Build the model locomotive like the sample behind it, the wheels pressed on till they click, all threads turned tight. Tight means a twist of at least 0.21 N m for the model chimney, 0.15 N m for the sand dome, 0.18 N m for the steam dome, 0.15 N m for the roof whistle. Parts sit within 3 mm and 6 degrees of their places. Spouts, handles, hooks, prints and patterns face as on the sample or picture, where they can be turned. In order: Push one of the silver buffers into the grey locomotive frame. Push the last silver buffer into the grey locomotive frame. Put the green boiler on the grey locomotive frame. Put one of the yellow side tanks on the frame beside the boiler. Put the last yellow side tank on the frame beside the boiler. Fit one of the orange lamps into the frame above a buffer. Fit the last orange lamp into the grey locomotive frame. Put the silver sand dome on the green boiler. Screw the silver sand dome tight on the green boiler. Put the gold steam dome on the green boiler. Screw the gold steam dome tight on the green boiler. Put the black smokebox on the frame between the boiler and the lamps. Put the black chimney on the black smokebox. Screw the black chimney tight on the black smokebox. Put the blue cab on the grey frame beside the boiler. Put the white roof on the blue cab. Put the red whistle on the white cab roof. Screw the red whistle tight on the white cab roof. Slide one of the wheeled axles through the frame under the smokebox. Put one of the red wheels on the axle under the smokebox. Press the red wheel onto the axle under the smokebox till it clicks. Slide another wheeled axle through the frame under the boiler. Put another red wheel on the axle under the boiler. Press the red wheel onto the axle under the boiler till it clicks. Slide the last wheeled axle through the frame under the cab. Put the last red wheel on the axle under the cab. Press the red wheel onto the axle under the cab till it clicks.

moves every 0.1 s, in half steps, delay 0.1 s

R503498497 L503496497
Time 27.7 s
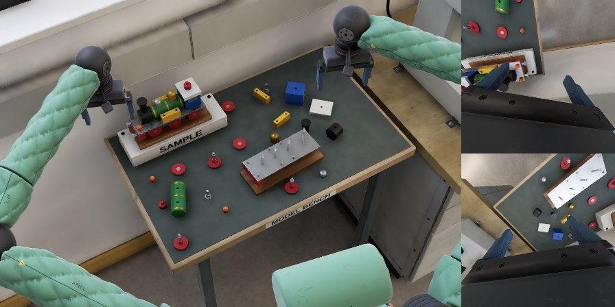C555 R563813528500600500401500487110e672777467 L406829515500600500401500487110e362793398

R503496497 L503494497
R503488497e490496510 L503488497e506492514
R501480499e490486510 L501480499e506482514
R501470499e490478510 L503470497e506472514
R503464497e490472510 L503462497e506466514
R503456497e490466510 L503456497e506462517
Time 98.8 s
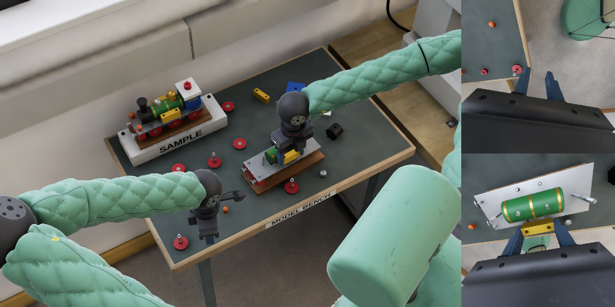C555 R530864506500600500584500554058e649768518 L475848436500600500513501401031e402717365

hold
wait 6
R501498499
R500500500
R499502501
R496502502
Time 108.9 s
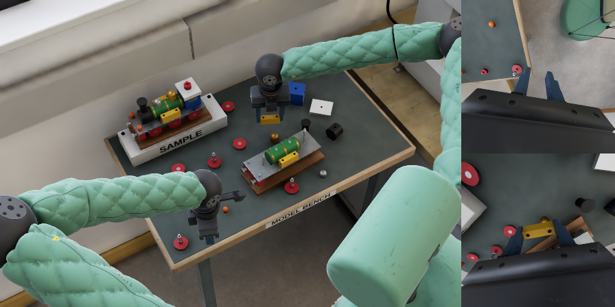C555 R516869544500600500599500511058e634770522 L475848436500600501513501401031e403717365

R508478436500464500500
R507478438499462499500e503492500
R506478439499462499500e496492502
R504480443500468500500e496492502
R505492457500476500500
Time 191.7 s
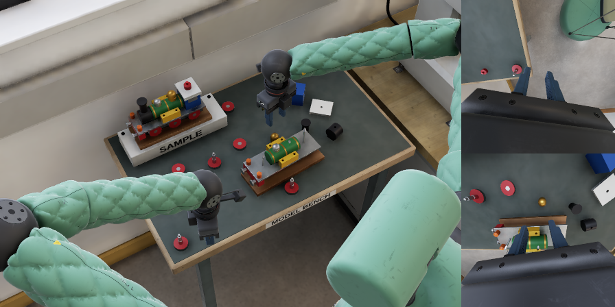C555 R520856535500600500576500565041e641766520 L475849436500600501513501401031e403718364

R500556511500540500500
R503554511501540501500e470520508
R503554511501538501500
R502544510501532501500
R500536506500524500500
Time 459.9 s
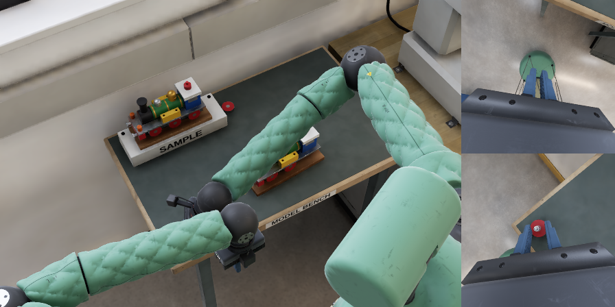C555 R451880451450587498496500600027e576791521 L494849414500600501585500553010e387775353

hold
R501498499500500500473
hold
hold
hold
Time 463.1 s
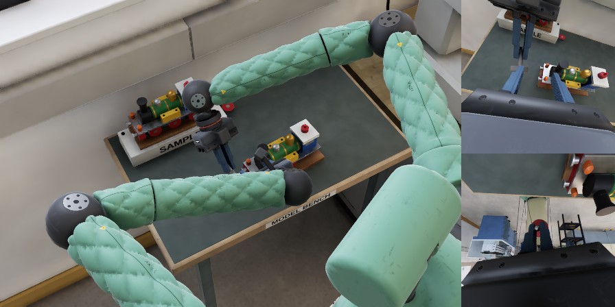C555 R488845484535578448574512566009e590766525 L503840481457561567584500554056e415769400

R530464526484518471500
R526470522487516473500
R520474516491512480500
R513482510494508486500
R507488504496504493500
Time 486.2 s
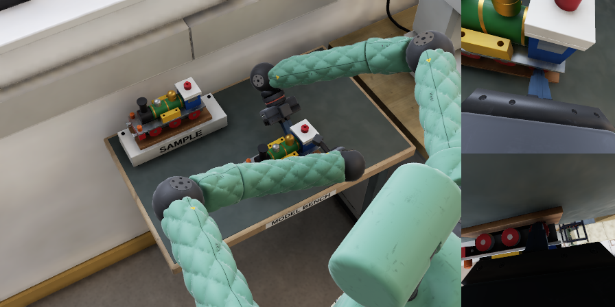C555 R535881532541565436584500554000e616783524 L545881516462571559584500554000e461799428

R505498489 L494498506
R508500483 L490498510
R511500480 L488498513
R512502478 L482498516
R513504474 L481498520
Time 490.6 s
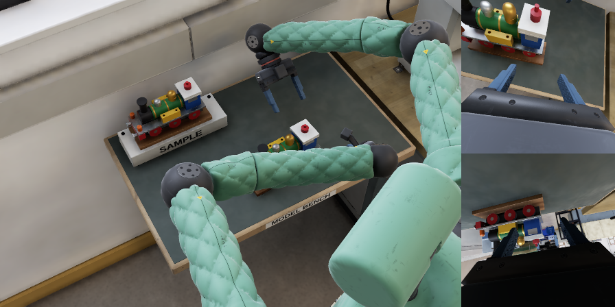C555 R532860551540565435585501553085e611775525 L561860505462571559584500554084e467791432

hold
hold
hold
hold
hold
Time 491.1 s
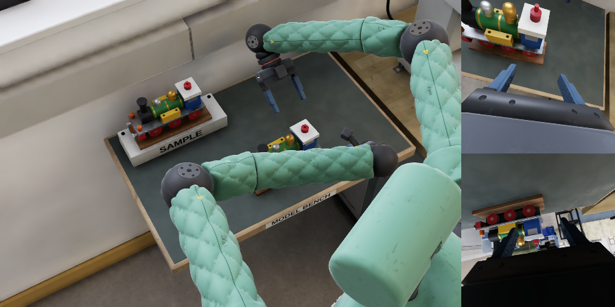C555 R532860551540565435585501553085e611775525 L561860505462571559584500554084e467791432

done
